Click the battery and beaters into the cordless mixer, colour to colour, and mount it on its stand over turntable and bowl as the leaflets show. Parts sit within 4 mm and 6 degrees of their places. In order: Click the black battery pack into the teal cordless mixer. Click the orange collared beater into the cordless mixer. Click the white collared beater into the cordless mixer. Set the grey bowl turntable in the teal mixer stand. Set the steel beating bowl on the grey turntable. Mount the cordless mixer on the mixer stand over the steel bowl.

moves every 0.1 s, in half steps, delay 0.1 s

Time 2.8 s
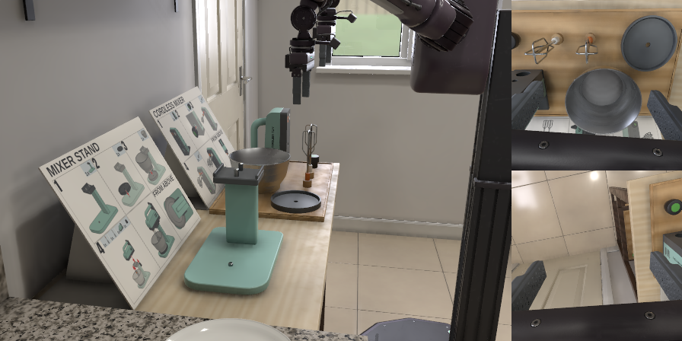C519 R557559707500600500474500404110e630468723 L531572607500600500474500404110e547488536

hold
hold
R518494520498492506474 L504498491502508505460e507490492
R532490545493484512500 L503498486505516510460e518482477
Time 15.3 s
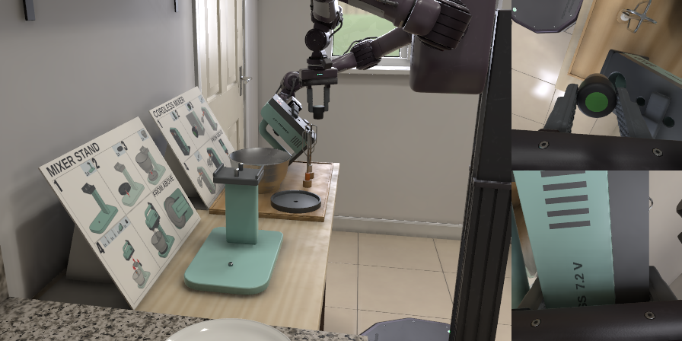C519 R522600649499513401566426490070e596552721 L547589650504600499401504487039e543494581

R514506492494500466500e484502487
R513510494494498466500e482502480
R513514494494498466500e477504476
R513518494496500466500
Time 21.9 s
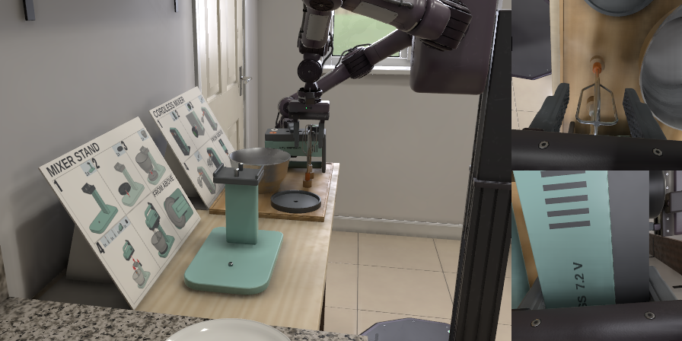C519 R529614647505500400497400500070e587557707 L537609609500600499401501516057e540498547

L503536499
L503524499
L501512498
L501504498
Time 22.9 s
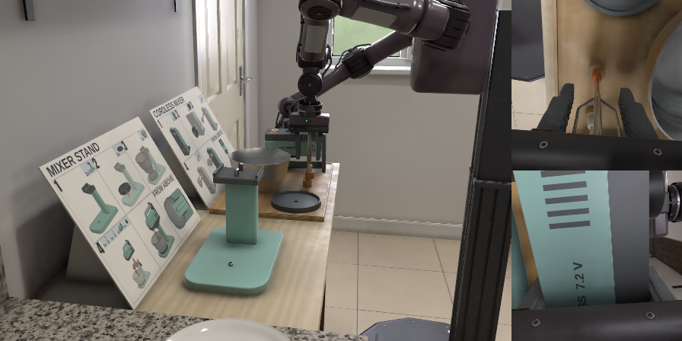C519 R529614647505499400497400500070e587557707 L537616610500600500401500517040e538503549

hold
L503504497500500500500
hold
hold
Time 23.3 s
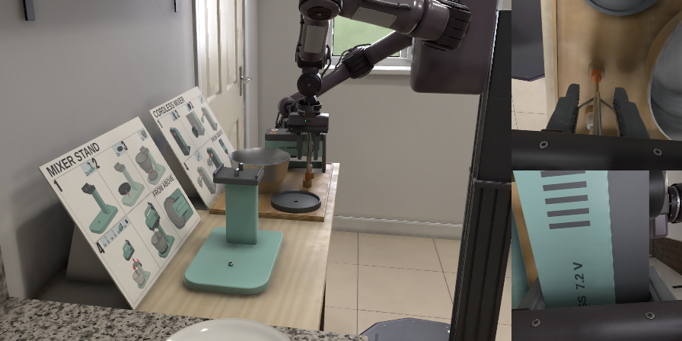C519 R529614647505499400497400500070e587557707 L537616610500600500401500517036e538503549

hold
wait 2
L503482499
L503456499
L503426499
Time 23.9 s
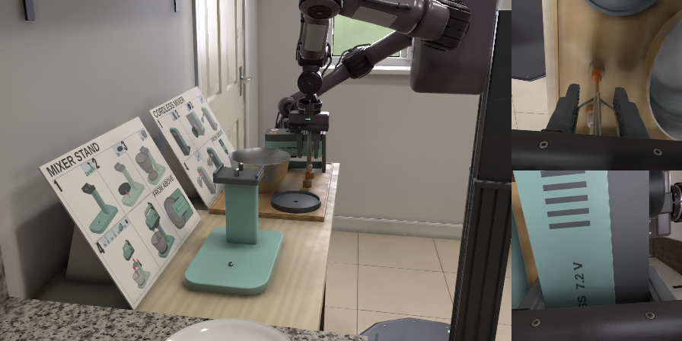C519 R529614647505500400497400500070e587557707 L537613610500600500401500517036e538503548

L503410499e520448482
L502402501e523444485
L498400506498502499500e522450487
L491404518499508497500e520454504
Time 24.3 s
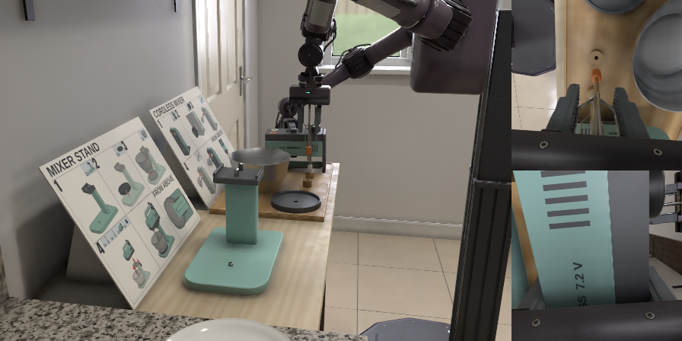C519 R529614647505499400497400500070e587557707 L537593610500600500401500517036e543492544

L482412534501512498500
L471432557501520498500
L463456573499526497500
L455480583501530498500
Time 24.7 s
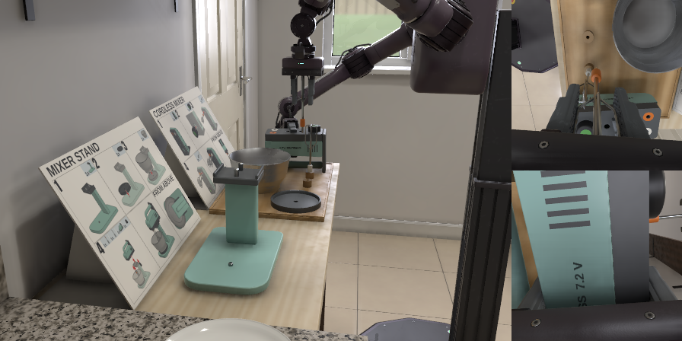C519 R529614647505500400497400500070e587557707 L532576620502600500404502529036e546483548

L454498585503532497500
L455508577503534499500e502506595
L454512568502534501500
L456512562502534501500
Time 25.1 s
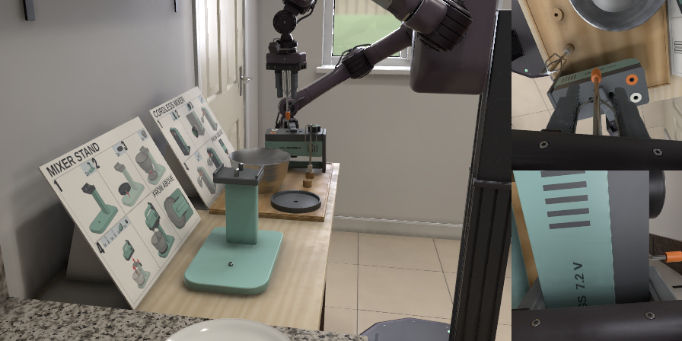C519 R529614647505499400497400500070e587557708 L521576638504600500415503552036e545483568

L461514556502534501500
L468510543503526503500
L478506528503518503500
L489504511
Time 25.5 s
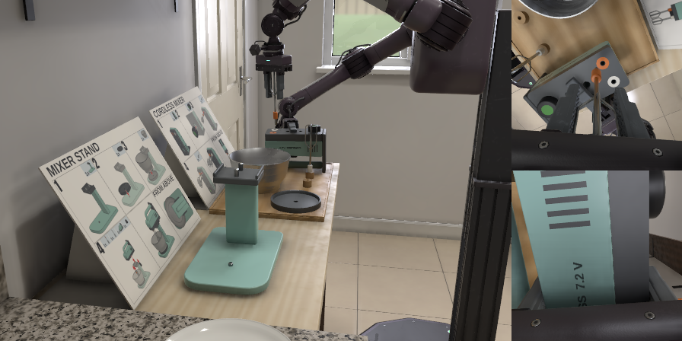C519 R529614647505499400497400501070e587558708 L513578650503600500428502570036e547486584

L497500501500502500500
hold
hold
L501518496500484500500
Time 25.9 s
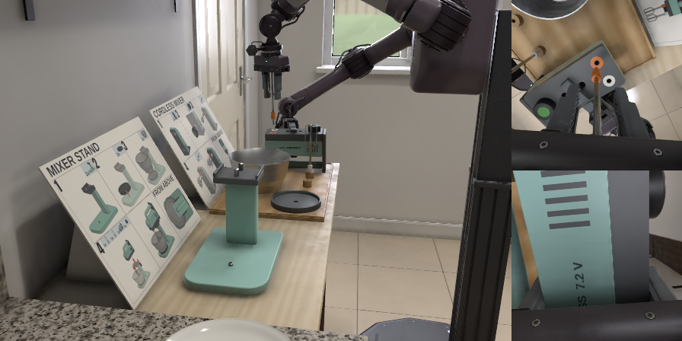C519 R529614647505499400497400501070e587557708 L512579651504600500430502572036e548487587

L502534494500470500500
L502534494500470500500
L501524496500476500500
L501514496500486500500
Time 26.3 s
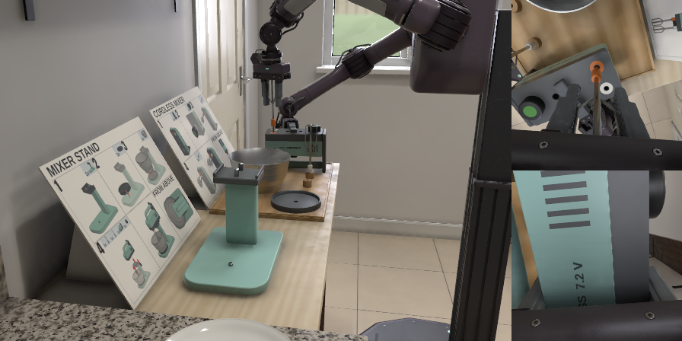C519 R529614647505499400497400500070e587557708 L512585650504600501418503557036e546491586

hold
hold
hold
L503508497500484500500
L503518497498468499500
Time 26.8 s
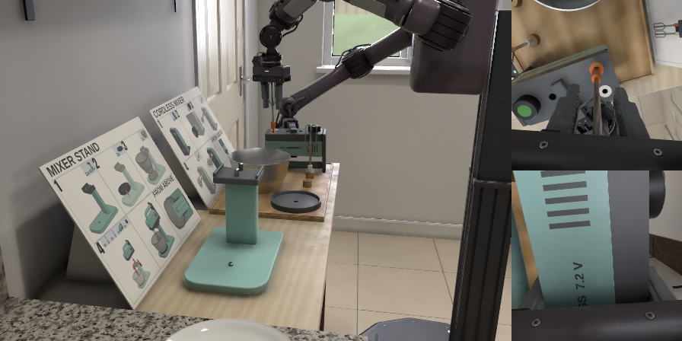C519 R529614647505499400497400500070e587557708 L512586650504600501416503554036e545493586

L503522497498462499500
L503524497498462499500
L503518497498462499500e496518505
L503516497498464499500
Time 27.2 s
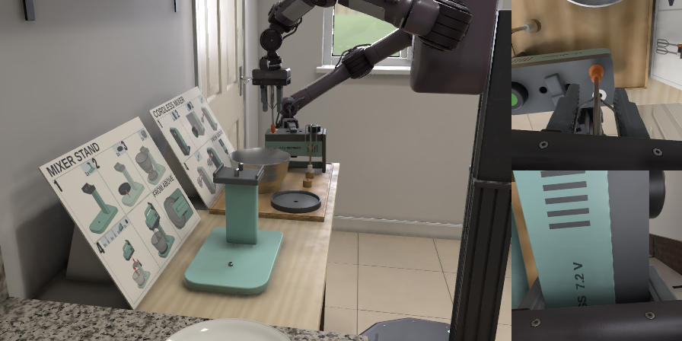C519 R529614647505500400497400500070e587557707 L511589650503600500405503530036e544497586

L503512497500478500500
L503502497500492500500
L503498497
L503494497
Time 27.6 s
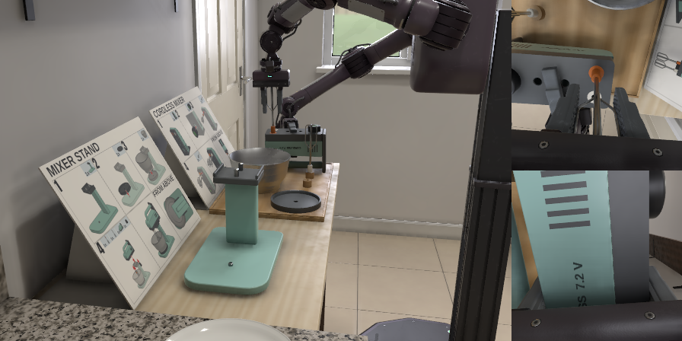C519 R529614647505500400497400500070e587557707 L512590650503600500401503514036e543498586

hold
hold
L501494496500500500521
hold
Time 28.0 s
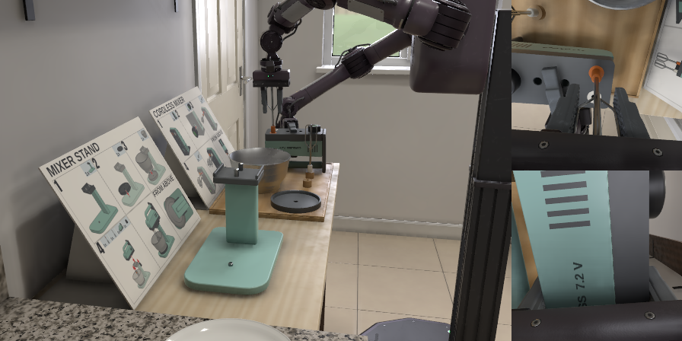C519 R529614647505499400497400500070e587557707 L512590650503600500401503513036e543497586

hold
hold
hold
hold
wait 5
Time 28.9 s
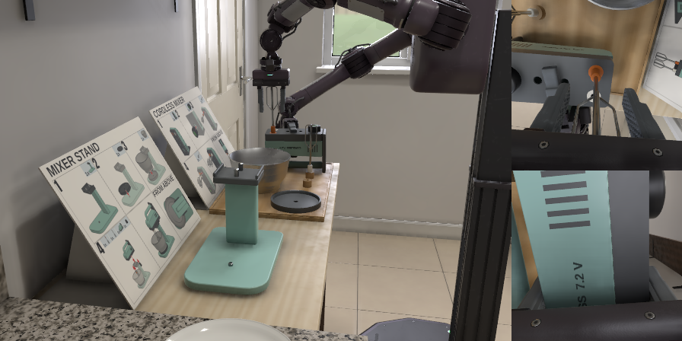C519 R529614647505499400497400500070e587557707 L511589650503600500401503513057e543497586

hold
L503494488
L499482470
L506478446
L526488428
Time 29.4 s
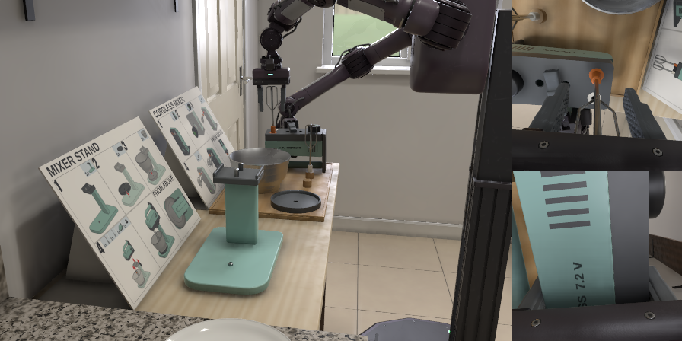C519 R529614647505499400497400500070e587557707 L511587646503600500401503513057e542495579

L552500432501502503500
L577510451e495492440
L590514467499502502500e498494461
L592514474499504502500e498500471
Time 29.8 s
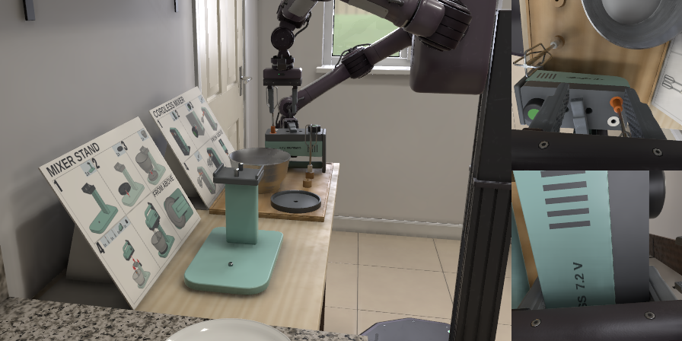C519 R529614647505500400497400500070e587557708 L522587635502600501401502514057e541492566

L580512476
L559510480499502502500
L537506489
hold
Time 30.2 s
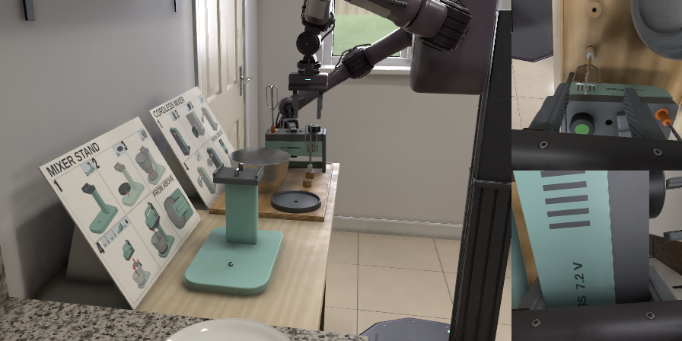C519 R529614647505499400497400500070e587557707 L539590630500600501401499516057e540492561

hold
hold
L503500497
hold
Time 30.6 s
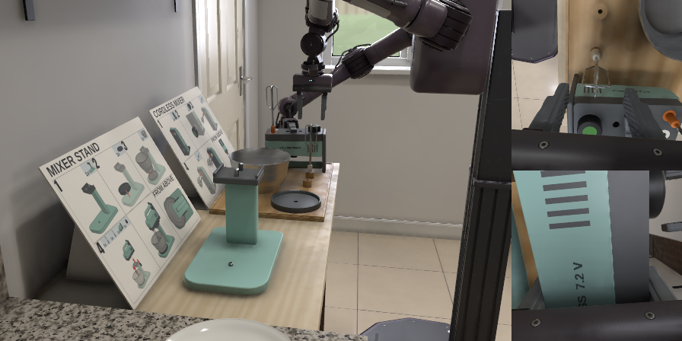C519 R529614647505499400497400500070e587557707 L540591630500600500401500516057e540493561

hold
L501520498500492500500
L501546498500484500500
L501574498500488500500
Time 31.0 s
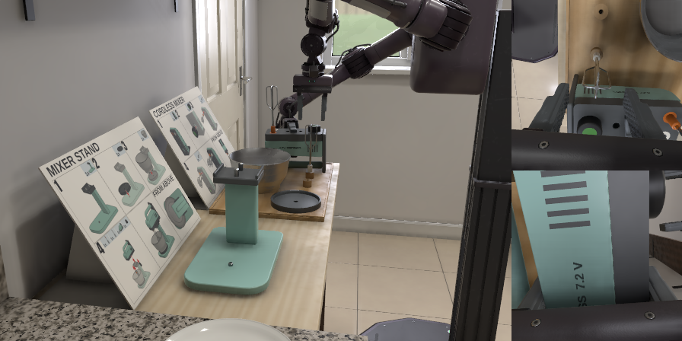C519 R529614647505499400497400500070e587557707 L541594629500600500401500512057e539496562

L501590498500494500500e486550520
L503578499e490540520
L503558499
L503540499
